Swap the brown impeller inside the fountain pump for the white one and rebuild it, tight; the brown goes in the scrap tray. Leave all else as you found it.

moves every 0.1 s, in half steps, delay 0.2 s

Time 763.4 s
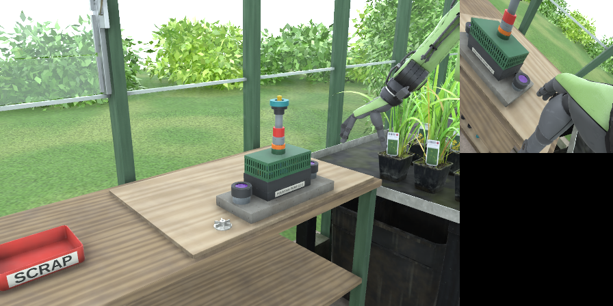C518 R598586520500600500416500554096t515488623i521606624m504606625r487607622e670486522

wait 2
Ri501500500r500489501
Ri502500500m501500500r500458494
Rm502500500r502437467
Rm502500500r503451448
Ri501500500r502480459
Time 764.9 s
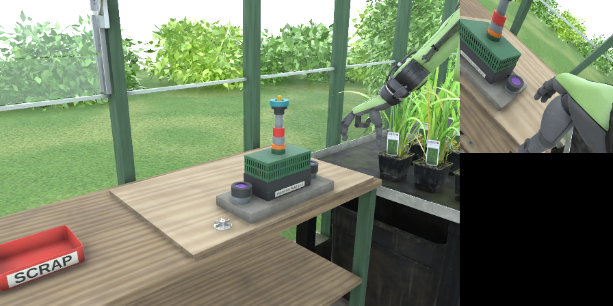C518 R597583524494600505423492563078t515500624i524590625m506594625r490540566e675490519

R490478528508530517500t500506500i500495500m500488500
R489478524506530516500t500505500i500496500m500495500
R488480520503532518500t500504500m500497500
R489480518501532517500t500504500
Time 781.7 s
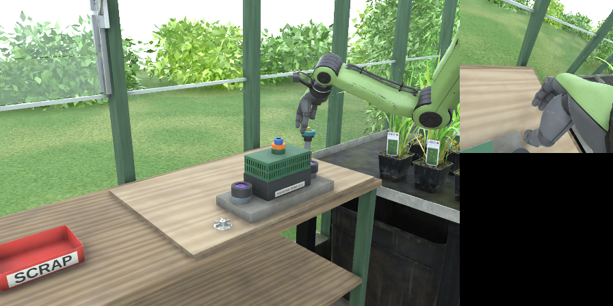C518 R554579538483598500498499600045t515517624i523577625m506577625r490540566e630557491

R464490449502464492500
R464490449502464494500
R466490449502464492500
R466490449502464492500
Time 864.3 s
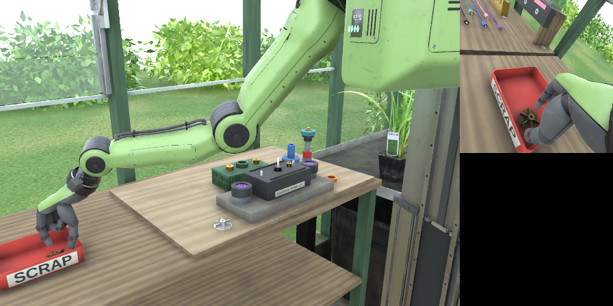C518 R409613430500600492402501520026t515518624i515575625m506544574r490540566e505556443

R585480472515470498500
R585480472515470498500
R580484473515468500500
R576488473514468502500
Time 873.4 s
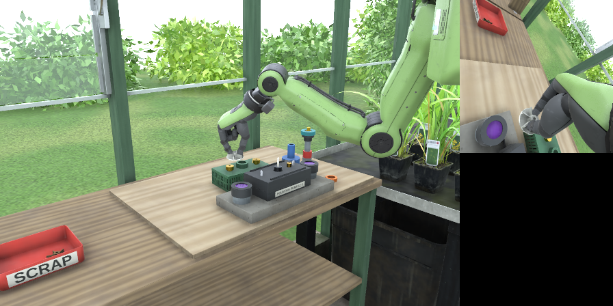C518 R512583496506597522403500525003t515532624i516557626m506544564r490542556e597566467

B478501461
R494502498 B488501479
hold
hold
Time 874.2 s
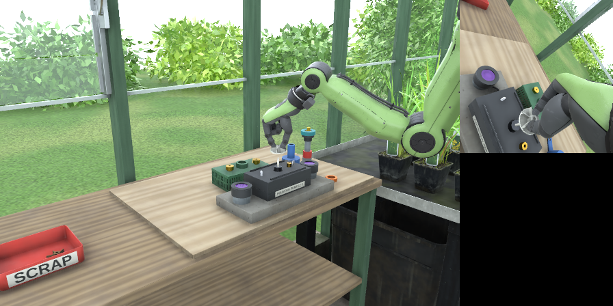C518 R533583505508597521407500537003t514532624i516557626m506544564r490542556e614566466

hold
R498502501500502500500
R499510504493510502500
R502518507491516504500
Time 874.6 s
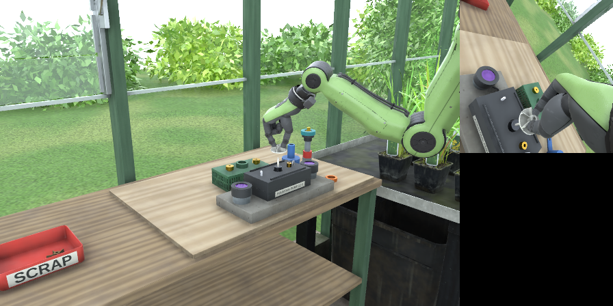C518 R533583505508598521407500537003t514532624i516557626m506544563r490542556e614566466

R500516506493514502500
hold
R500500500
hold
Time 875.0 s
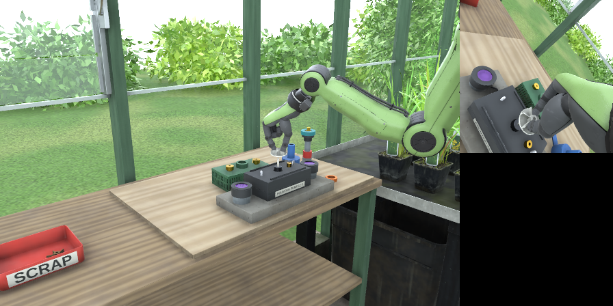C518 R533585506508599515411500545003t514532624i516557626m506544563r490542556e615566467

R501500498500500500500t504518494m500501499r500501500
R500504500496506501500
R500510500493512502500
R500518500493510502500
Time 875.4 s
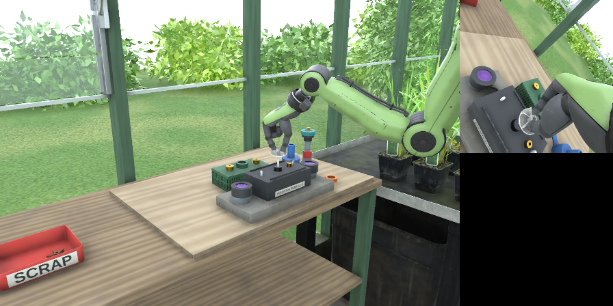C518 R533586506508599514411501546003t515532625i516556626m506545563r490543556e615566467

R500524500
R500524500500498500500
R501526498
R501526498
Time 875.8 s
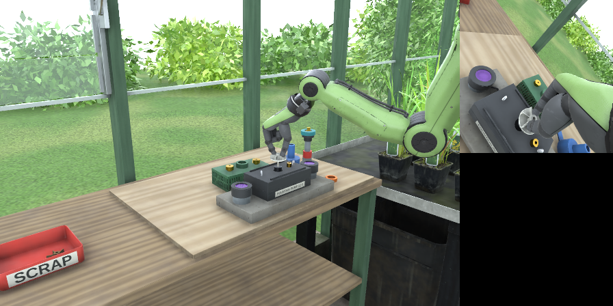C518 R533590506508599511413501550003t515532624i516556626m506545563r490543556e616566466

R501524498
R501516498
hold
hold
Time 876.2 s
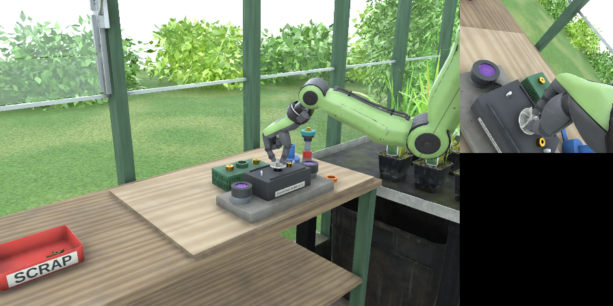C518 R533595506508599511413501549003t515533624i516557626m506545563r490543556e617567465

Rt501509498i501491497
Rt500499500i500499500
Rt500498500i500501500
Rt501497500i500502500
Rt501496500i500503499
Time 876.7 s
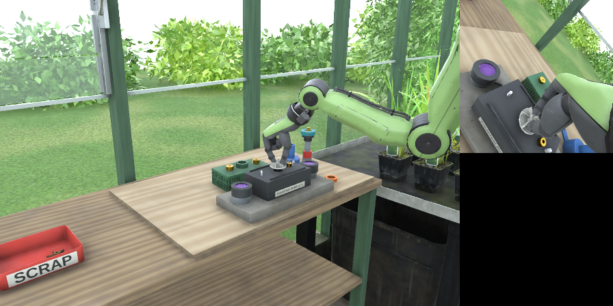C518 R533595506508599511413501549005t514532624i516558627m506545563r490543556e617567465

Rt501492500i499510499m500500502r500499502
Rt500487500i499516499m500498506r500498506
Rt500492500i499515499m500499504r500497507
Rt500499500i500505500m500499506r500499506
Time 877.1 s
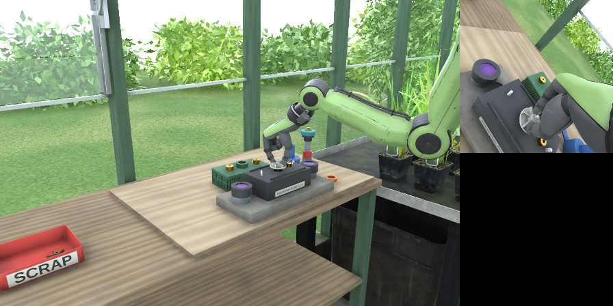C518 R534595506508599511413501549015t515525624i515565625m507545564r490542557e617567465

Ri500498500m500500506r500500504
hold
Rm500500503r500500502
hold
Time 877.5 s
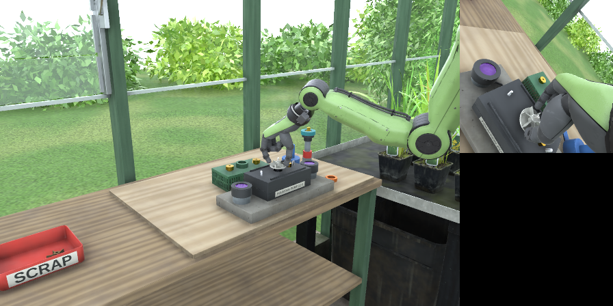C518 R533595506508599511413501549022t515521624i515573625m507544572r490541565e617567465

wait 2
R500478500
R502458501500504500500t500504500i500497500
R512462510497514503500t500505500i500496500
R524482517492526506500i500496500
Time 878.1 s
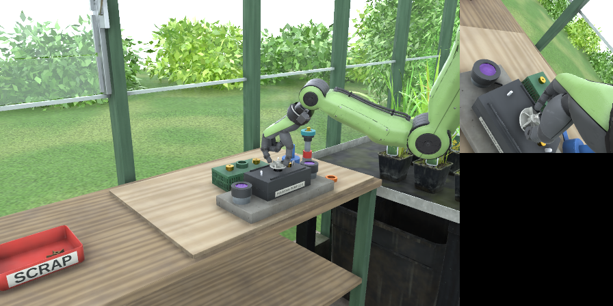C518 R533592506507599511413501549021t515522624i515572625m507543574r490541566e616566466

R531498523492532508500t500501500i500499500
R532508526492534508500t500507499i501494499m500500499r500500499
R533512524492534508500t500502500i500498500m500500501r500499500
R530512521493530509500t500508498i501492498m500500499r500500498
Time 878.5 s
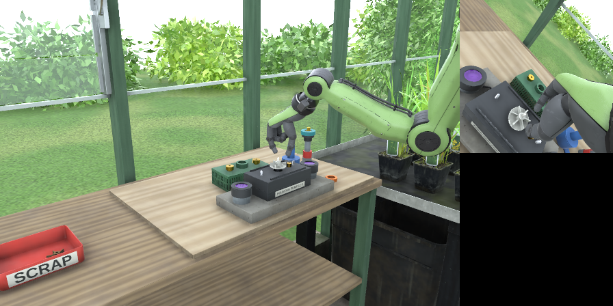C518 R538589510504600505424500565014t515527624i515568625m507543574r490541566e621566470

R519508514496518505500t500497500i500501500m500500501r500500501
Rr500500501
Ri499503501r500500501
R500500500500500500500
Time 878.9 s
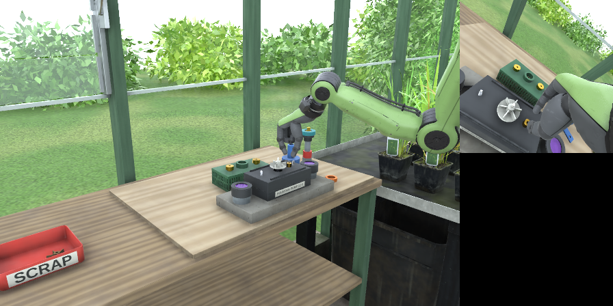C518 R543591513500600500436500577008t515530624i516564624m507543574r490540566e626566472

hold
R502502501
R500516500500498500500
R500530500500496500500
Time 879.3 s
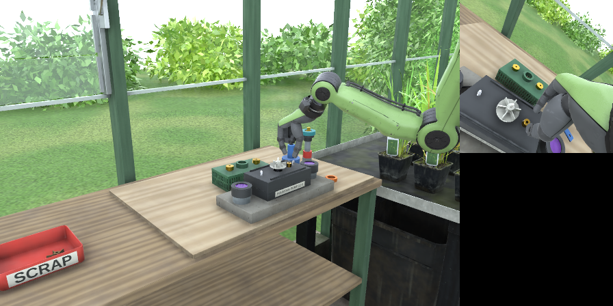C518 R543591513500600500436500577012t515527624i515566625m507543574r490540566e626566472

R501538498500496500500
R500534500500496500500t500504500i500497500
R500522500i500496500
Rt499504500
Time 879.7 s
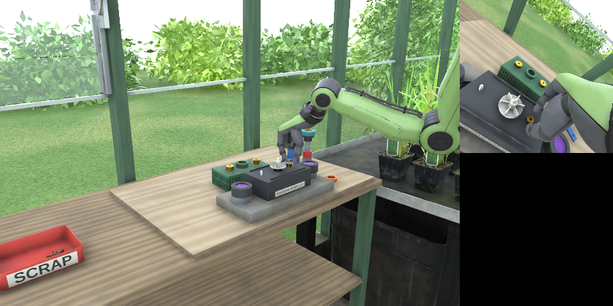C518 R543597513500600500434500576012t515527624i515566625m507543574r490540566e628566471

Rt500503500i501496500
Rt500503500i501496500
Rt500503500i500496500
Rt500503500i500496500
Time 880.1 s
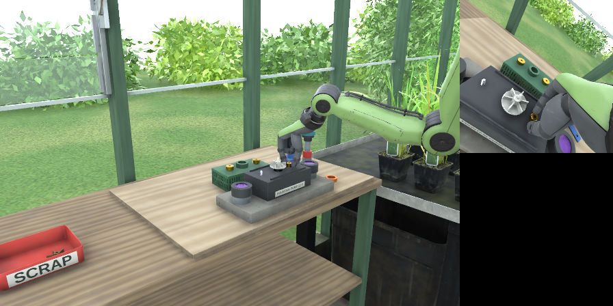C518 R543599513500600500434500575005t515532624i516561625m507543574r490540566e628566471

Ri500498499
Rt501508497i502492497m500500498r500500498
Rt501515495i502486495m500500497r500500497
Rt501516494i502485494m500500497r500500497
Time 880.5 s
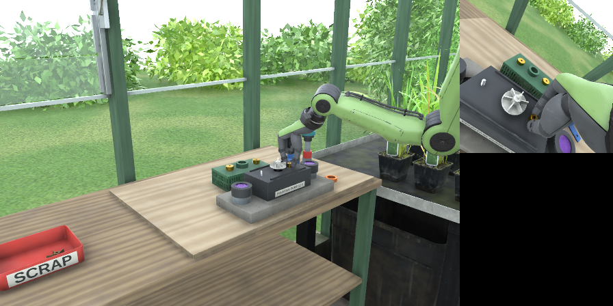C518 R543599513500600500434500575003t515533624i516559625m507543574r490540566e628566471

Ri502484494m500500497r500500497
Rt502515495m500500497r500500497
R498498499i503485494m500500497r500500497
R499482498500502500500m500500497r500500497
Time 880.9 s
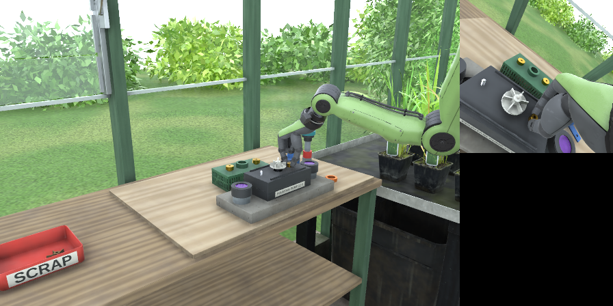C518 R543599513500600500434500575001t515535624i516558625m507544570r490540562e628566471

R495462495
R481450484500494500500m500500497r500501497
R466452472500486500500
R459462468500484500500m500500497
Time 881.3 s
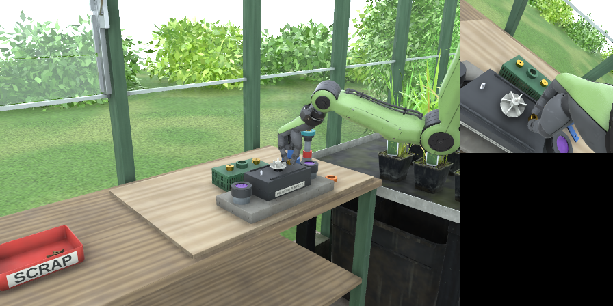C518 R542594512500600500434500575001t515535624i517558625m507544567r490540559e625566471

R462474471500484500500m500501498r500501499
R476486481
R492496492500496500500
hold
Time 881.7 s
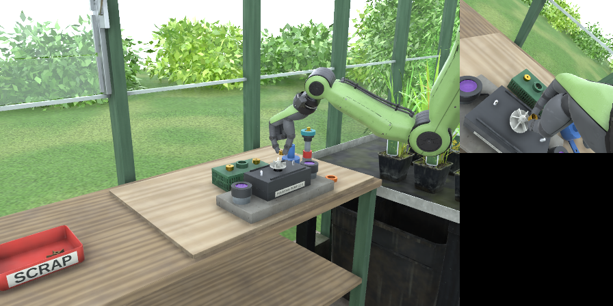C518 R535586506500600500426500568001t515535624i517558625m507544564r490542556e618566468

hold
R498506501
R498514501
R499518502t503516495m500500499r500501500
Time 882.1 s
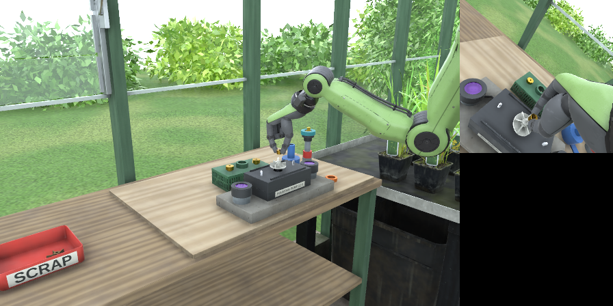C518 R534586506500600500426500567001t515535624i517558625m507545563r490542556e617566468

R500518500500498500500
R500518500
R500518500
R500512500
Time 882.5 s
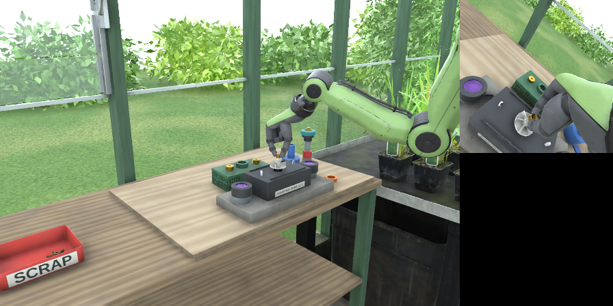C518 R534590506500600500425500566001t515535624i517558625m507545563r490543556e618567467

hold
hold
Rt501508498i500492498
Rt500499500i500499500
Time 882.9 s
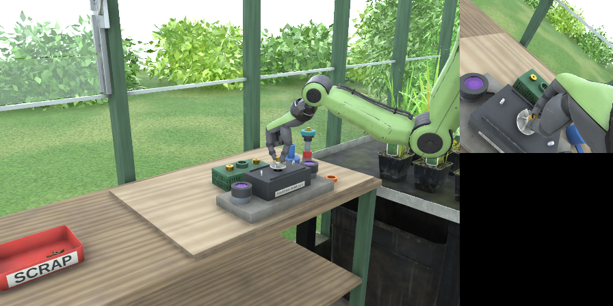C518 R534592506500600500425500566001t515535624i517558625m507545563r490543556e619567467

Rt500499500i500501500
Rt500497500i500502500
Rt500497500i500503500
Rt500492500i500508500m500500502r500499502
Ri499507500m500499507r500499505
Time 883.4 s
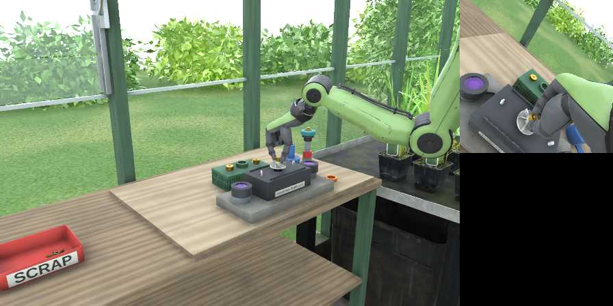C518 R534592506500600500425500566005t515532624i516561625m507545563r490543556e619567467

Ri499505500m500498507r500499505
Rt500498500i499502500m499499507r500499506
Rm499500502r500499505
Ri500501500m500500502r500499504
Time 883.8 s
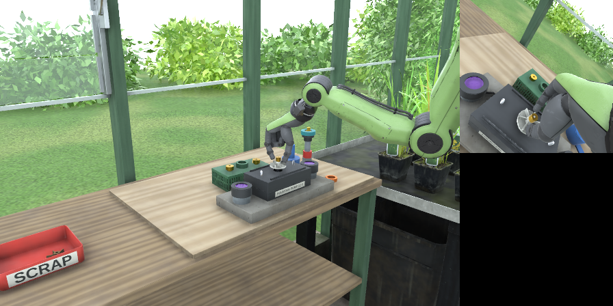C518 R534592506500600500425500566015t515525624i515568625m507543569r490542561e619567467

Rm500500502
hold
Rm500501502
hold
R500492500
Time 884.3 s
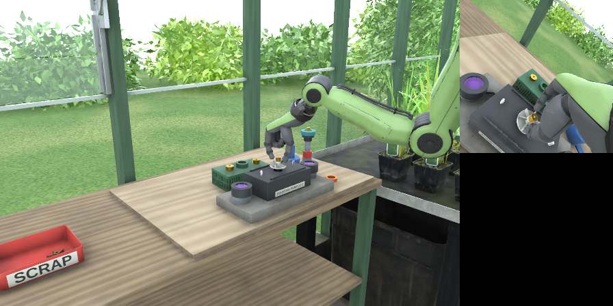C518 R534592506500600500425500566017t515525624i515570625m506543573r490541566e619567467

R500478500
R500466500500502500500
R500462500
R501470498498502499500
R501484498
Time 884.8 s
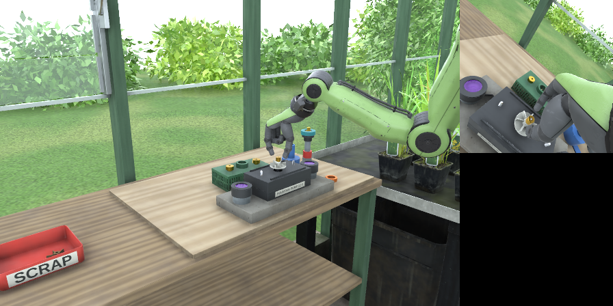C518 R534587506499600500426499567017t515525624i515570625m506544574r490541566e617566468

R500496500500500500500
hold
hold
hold
